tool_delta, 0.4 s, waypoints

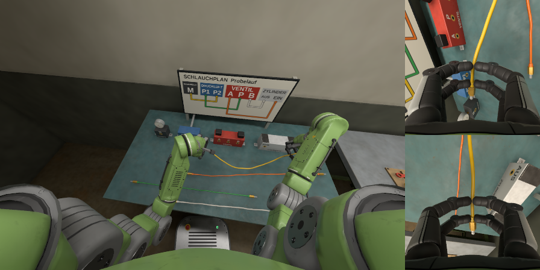R 458 615 321, 6 100 7, -21 -5 98, 0, tips 19 -8 131, 18 8 131, -18 9 130, -18 -11 130. L -3 614 369, 23 84 49, -33 54 -77, 1, tips 18 10 131, 18 -7 131, -18 -10 130, -18 10 130. Base. Head 0 54. Camera 776, 0 81 59, 100 0 0

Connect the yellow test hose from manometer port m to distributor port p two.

R638550485496502462499t500509494i500486491m500489493r500512493 L420508484512485544499t500491494i500514491m500512493r500489494 E500500
